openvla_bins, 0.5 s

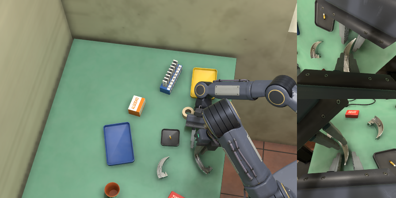R 193 186 1960, -13 99 11, -97 -15 18, 28. L 199 201 1921, -34 58 74, 92 8 37, 12. Camera 1807, -5 -51 -86

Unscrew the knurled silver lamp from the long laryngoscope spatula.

128 129 128 128 128 128 0 128 128 129 128 128 128 27
